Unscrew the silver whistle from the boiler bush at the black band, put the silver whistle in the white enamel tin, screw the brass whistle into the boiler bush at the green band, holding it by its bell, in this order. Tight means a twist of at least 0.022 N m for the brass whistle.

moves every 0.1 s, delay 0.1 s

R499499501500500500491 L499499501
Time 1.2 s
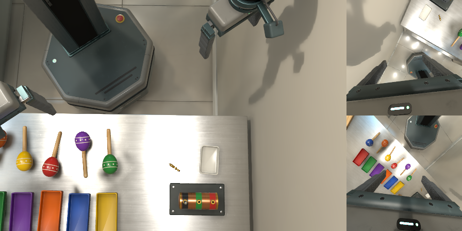C581 R420662269500600500581500558128e341613244 L529673324500600500418499442128e538564398

R503501500500501500500
R508503497500504500486
R518508492500508500500
R529513487500513500491
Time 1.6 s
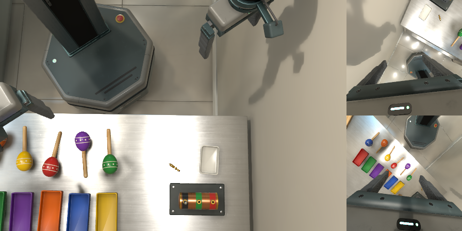C581 R422663268500600500584500555110e344614244 L529673324500600500418499442128e538564398

R538518482500518500500
R545521479500521500491
R548523477499522500500
R549524477499523499491e542508498
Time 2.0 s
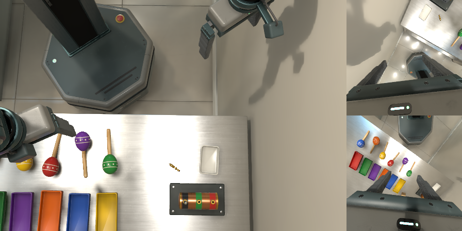C581 R436670261499600501593501536092e355617242 L529673324500600500418500442128e538564398

R549523476499523499500
R549523476499523499491
R549523476499523499500
R549524476499523499492
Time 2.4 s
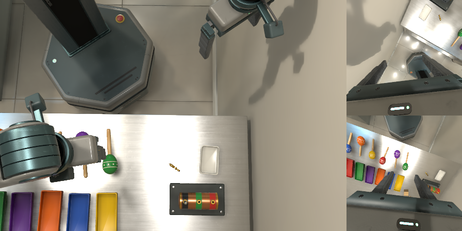C581 R453678253499600501599501510074e369620242 L529673324500600500418500442128e538564398

R549523476499523499500
R550523476499523499491
R549523476499523499500
R549523476499523499491
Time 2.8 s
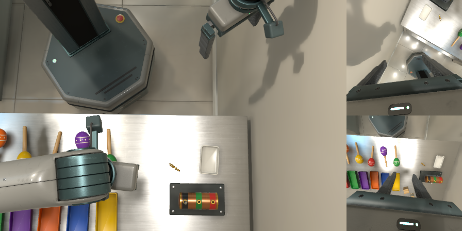C581 R469686245499600501599501484057e385624244 L529673324500600500418499442128e538564398

R549524476499523499500
R549523476498523499491 L499499501
R549523475498523499500
R549523476498523499497
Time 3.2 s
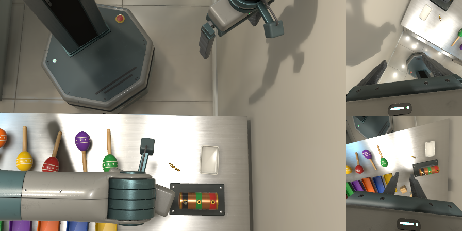C581 R486694237499600501591501459040e402628250 L529673324500600500418499442128e538564398

R547522477499521499500
R543520479499520499500
R537517482499517499500
R528513486498514499500
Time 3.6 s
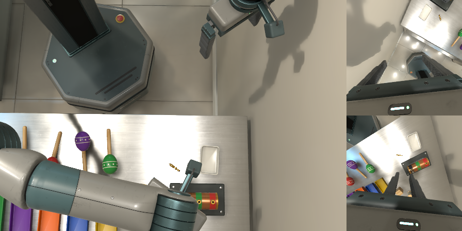C581 R501701230499600501579501439037e421632261 L530673324500600500418499442128e538564398

R519508491498517499500
R509503495498533500500
R502501498499551500500
R499499500499563500500
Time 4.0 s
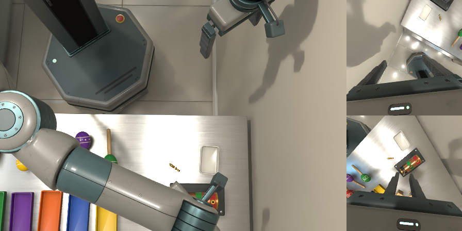C581 R506703227499600500555501417037e432633270 L530673324499600500418499442128e538564398

R497499500499568500500
R498499501500569500500
R497499501500569500500
R497499502500569499500
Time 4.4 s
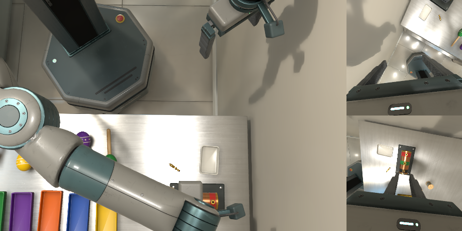C581 R506704227499600501481500402037e433633271 L529673324499600500418499442128e538564399

R497499502499569500500
R497499502500569500500
R497498502500569500500
R497498502500569500500
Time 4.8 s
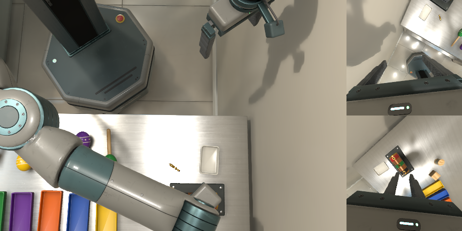C581 R506704227500600500423500436037e432633270 L529673324499600500418499442128e538564399

R497499502500569500500
R497499502500569500500
R497499502500569500500
R497499502500569500500
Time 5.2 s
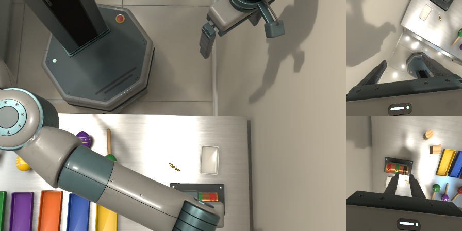C581 R506704227500600500402500519037e432633270 L529673324499600500418499442128e538564399

R496499501500569500500
R496499501500569500500
R496499501500561500500
R497499502500541500500
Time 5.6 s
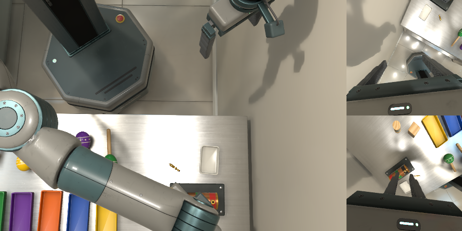C581 R506704227500600500443500582037e431633269 L529673324499600500418499442128e538564399

hold
hold
hold
hold
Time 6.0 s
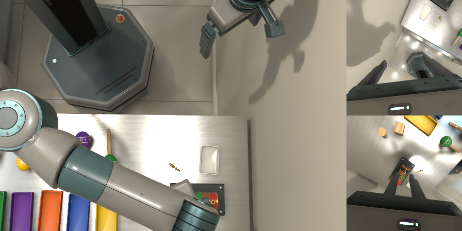C581 R506704227500600500458500591037e431633269 L529673324499600500418499442128e538564399

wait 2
R495504502500500500487
R494511503500500500482
R494519503
R495524503
R497522502
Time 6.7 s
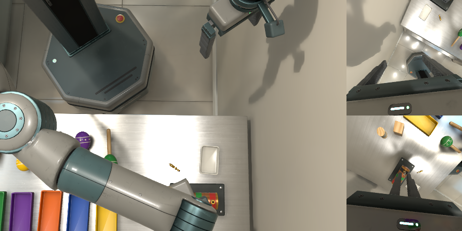C581 R505708228500600500458500591019e430636268 L529673324499600500418499442128e538564399

R497518502
hold
R497504502
hold
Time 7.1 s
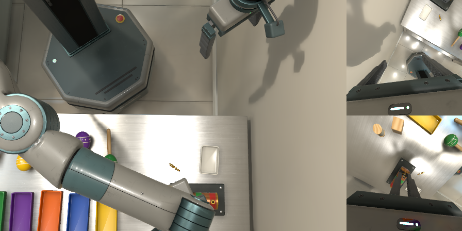C581 R505714228500600500458500591019e430639269 L530673324499600500418499442128e538564399

R497499502500500499482
hold
R497499502
R497499502500500500500
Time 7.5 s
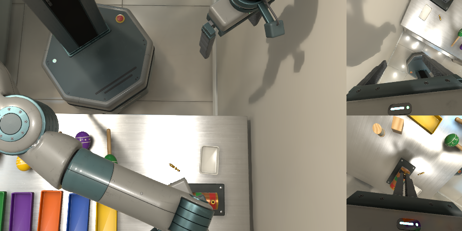C581 R505714228500600500459500591007e430639268 L530673324499600500418499442128e538564399

hold
hold
hold
R497499502500478500500
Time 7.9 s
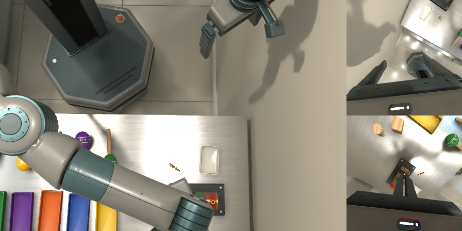C581 R505714228500600500459500591007e430639268 L530673324499600500418499442128e538564399

R497499502500456500500
R497499502500438500500
R497499502500432500500
R497499502500430500500
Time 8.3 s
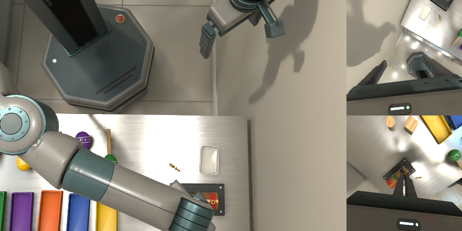C581 R506714227500600500422500562007e430639269 L530673324499600500418499442128e538564399

R497499503500430500500
R497499503500430500500
R496499503500429500500
R496499503500429500500
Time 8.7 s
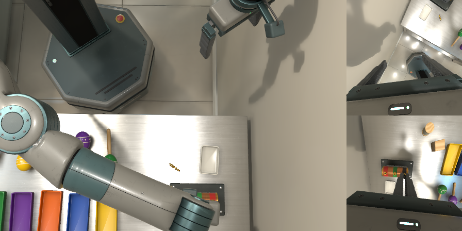C581 R506714227500600500400500498007e430639269 L530673324499600500418499442128e538564399

R496499503500429500500
R496499503500430500500
R495499503500430500500
R495499502500430500500
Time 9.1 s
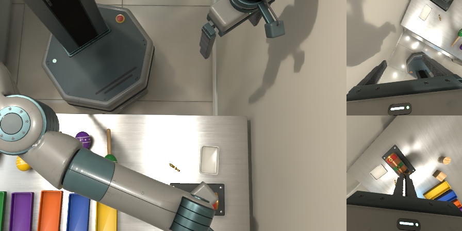C581 R506714228500600499439500420007e430639268 L530673324499600500418499442128e538564399

R495499502500429500500
R495499502500429501500
R495499502500430501500
R495499502500430501500
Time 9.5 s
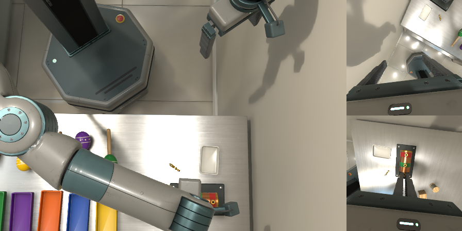C581 R506714228500600500515500401007e430639268 L530673324499600500418499442128e538564399

R495499501500430500500
R495499501500430500500
R495499501500430500500
R495499501499430500500
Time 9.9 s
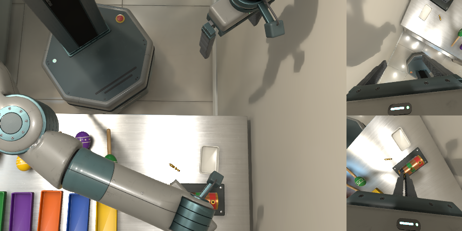C581 R506714228500600500581500441007e430639268 L529673324499600500418499442128e538564398

R495499500499429500500
R496499500499429500500
R496499500500429501500
R496499500499430500500
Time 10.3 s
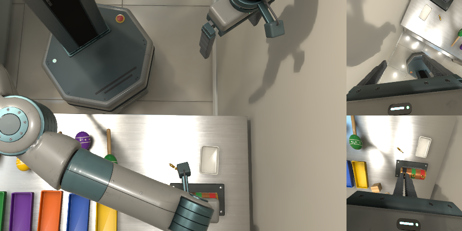C581 R506714228500600500598500517007e430639268 L529673324499600500418499442128e538564398

R496499500499433500500
R497499500499449500500
R497499500500467500510
R497499501499484500507
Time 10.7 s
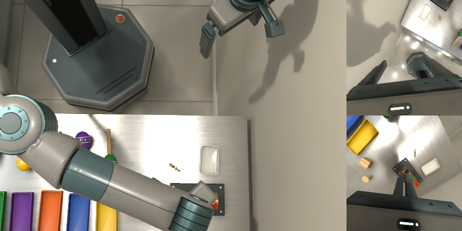C581 R505714228500600500564500577007e430639269 L529673324499600500418499442128e538564398

R497499501
hold
R497498501500503500500
R498498501500522500500
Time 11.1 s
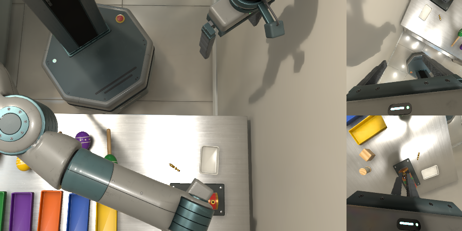C581 R505714228500600500557500582014e430639268 L529673324499600500418499442128e538564398

R498499502500543500500
R498499502500559500500
R497499502500566500500
R497499501500568500500
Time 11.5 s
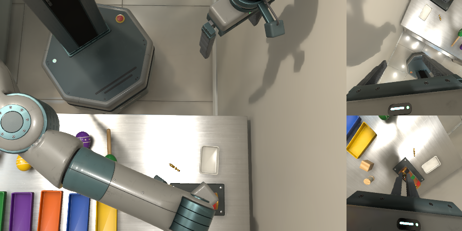C581 R506714228500600500588501548014e431639269 L530673324499600500418499442128e538564399

R497499501500568499500
R497499502500568499500
R497499502500568499500
R497498502500569500500
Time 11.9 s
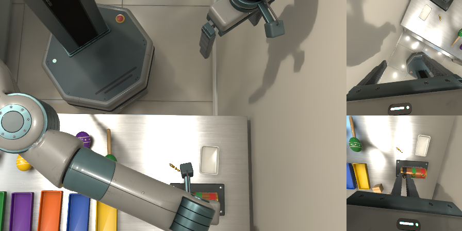C581 R505714228500600500596500473014e430639268 L530673324499600500418499442128e538564399

R497498501500569500500
R497498502500569500500
R497499501500569500500
R497499501500568500500
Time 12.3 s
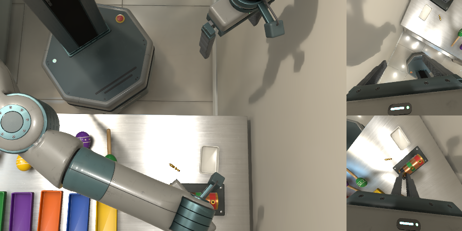C581 R505714228499600500549500413014e430639269 L530673324499600500418499442128e538564399

R497499501500568499500
R497499502500568499500
R497499502500569499500
R497499502500569500500
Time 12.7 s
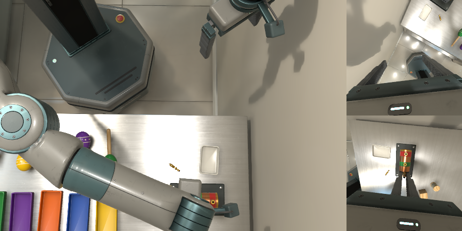C581 R505714228500600500474500404014e430639268 L530673324499600500418499442128e538564399

R498499502500569500500
R498498502500568500500
R498498501500568500500
R497498501500569500500
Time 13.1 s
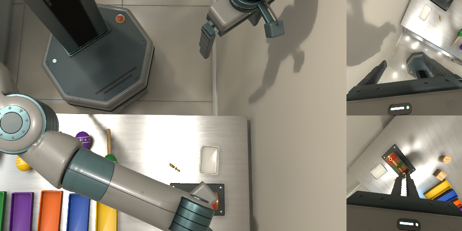C581 R506714228500600500413500450014e430639269 L530673324499600500418499442128e538564399

R497499501500569500500
R497499502500569500500
R497499502500568500500
R497499502500568500500
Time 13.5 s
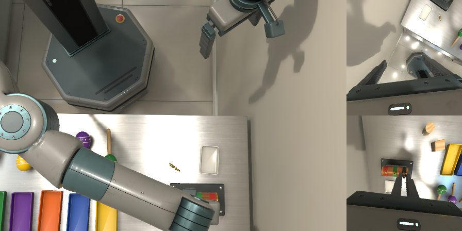C581 R506714228500600500404500526014e430639269 L529673324499600500418499442128e538564399

R497499501500568500500
R497499501500569500500
R497499502500569500500
R497498502500569500500
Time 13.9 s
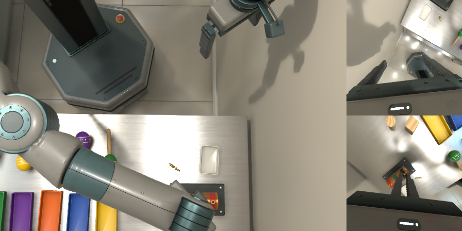C581 R506714228500600500450500587014e431639269 L529673324499600500418499442128e538564399

R497498502500565500500
R497498501500547500500
hold
hold
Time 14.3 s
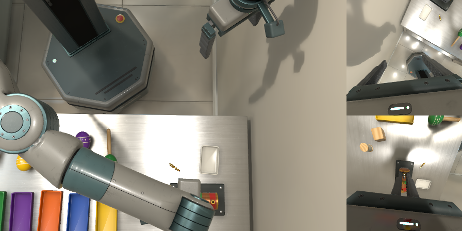C581 R506714228500600500510500599014e431639269 L529673324499600500418499442128e538564399

R497499502500502499486
hold
hold
R496499501500500500500
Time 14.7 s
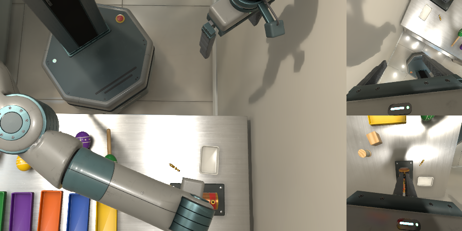C581 R506714228500600500518500598007e430639268 L530673324499600500418499442128e538564399

hold
hold
R497499502500477500500
R497499502500454500500
R497499502500435500500
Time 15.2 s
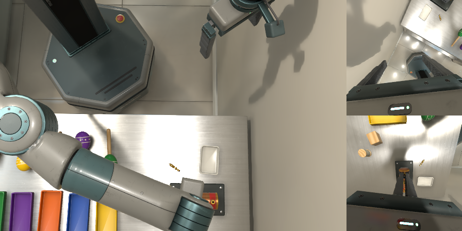C581 R506714228500600500507500600007e430639268 L530673324499600500418499442128e538564398

R497499502500430500500
R496499502500428500500
R496499502500428500500
R496499502500427500500
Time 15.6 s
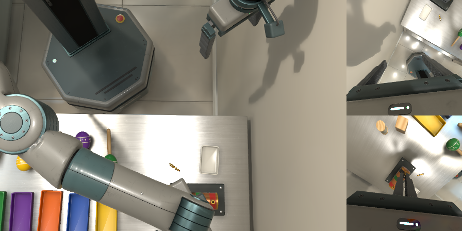C581 R506714228500600500434500575007e430639268 L530673324499600500418499442128e538564398

R496499502500427500500
R496499502500427500500
R496499502500427500500
R496499502500427500500
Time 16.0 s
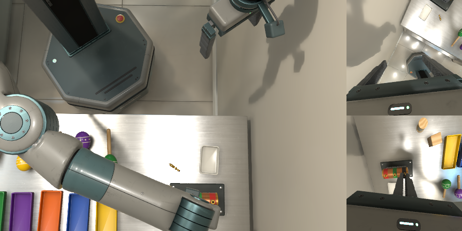C581 R506714228500600500400500502007e430638269 L530673324499600500418499442128e538564399

R496499502500427500500
R496499502500427500500
R496499502500427500500
R496499502500428500500
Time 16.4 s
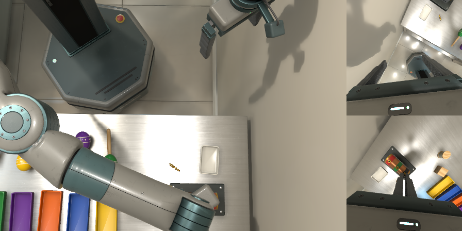C581 R506714228500600500431500428007e430638269 L530673324499600500418499442128e538564399

R496499502500428500500
R496499502500427500500
R496499502500427500500
R496499502500427500500
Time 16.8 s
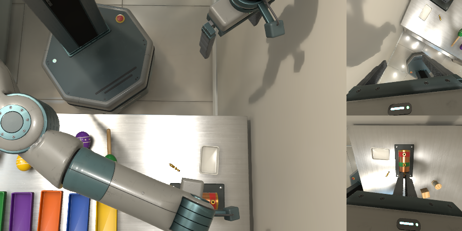C581 R506714228500600500506500400007e430638269 L530673324499600500418499442128e538564398

R496499501500427500500
R496499501500427500500
R496499501500427500500
R496499501500428500500
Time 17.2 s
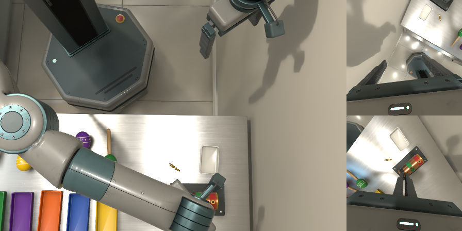C581 R506714228500600500578500437007e430638269 L530673324499600500418499442128e538564398

R496499501500428500500
R496499501500428500500
R496499501500427500500
R496499501500427500500
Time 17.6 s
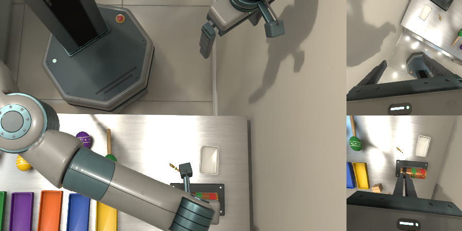C581 R506714228500600500599500515007e431638269 L530673324499600500418499442128e538564398

R496499501499430500500
R496499501499447500500
R496499501500466500510
R496499501500484500507
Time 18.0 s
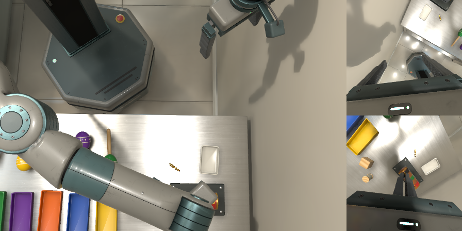C581 R506714228500600500564500577009e430638268 L530673324499600500418499442128e538564398

R497499502500497500500
R498498503500520500500
R498498502500542500500
R498498502500559500500
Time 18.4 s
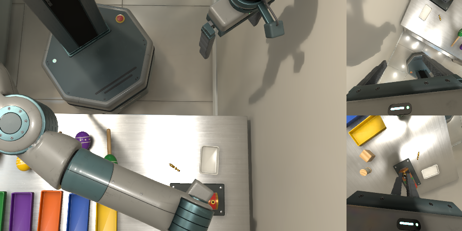C581 R505714228500600500562500579014e430638268 L529673324499600500418499442128e538564398

R497499502500566500500
R497499502500568500500
R497499501500568500500
R497499501500568500500
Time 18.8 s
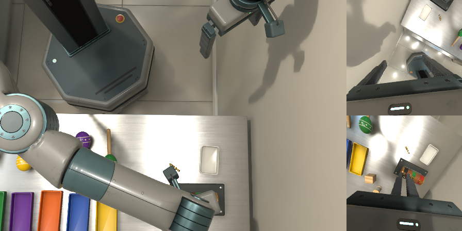C581 R505714228500600500599500511014e430638269 L530673324499600500418499442128e538564399

R497499502500569500500
R497499502500569500500
R497499502500569500500
R497499501500568499500
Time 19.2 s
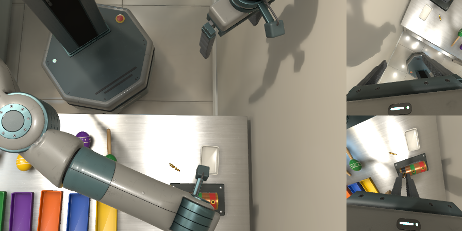C581 R505714228499600500578501438014e431638269 L530673324499600500418499442128e538564399

R497498502500568499500
R497498501500568500500
R498498501500569500500
R498499502500569500500
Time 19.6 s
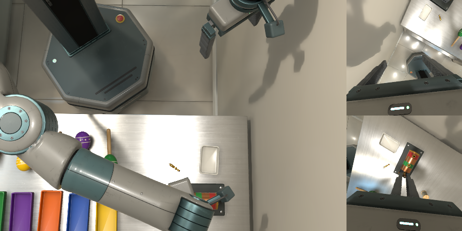C581 R505714228500600500522500402014e430638268 L529673324499600500418499442128e538564399

R498499502500569500500
R497499502500569500500
R497499501500568500500
R497499502500568500500
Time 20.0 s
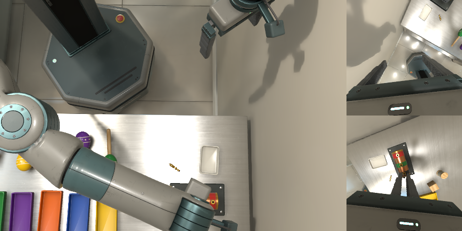C581 R506714228500600500438500421014e431638269 L530673324499600500418499442128e538564399

R497499501500568500500
R497499502500569500500
R497498502500569500500
R497498502500569500500
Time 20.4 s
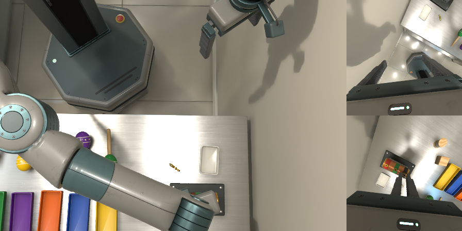C581 R505714228500600500401500487014e430638269 L529673324499600500418499442128e538564399

R497498501500568500500
R497499501500568500500
R497499501500569500500
R497499502500569500500
